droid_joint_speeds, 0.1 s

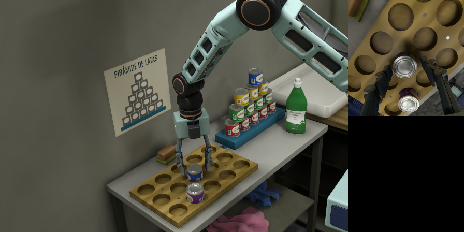R joints -23 44 -23 100 25 40 29, 537 56 61, 1 0 -100, -68 -74 -1, 66. Torso joints 329. Camera -126 871 795, 59 -66 -47, -78 -62 -9

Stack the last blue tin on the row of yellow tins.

[0.02, 0.03, 0.01, 0.00, 0.01, -0.02, -0.02, 0.70, 0.000]
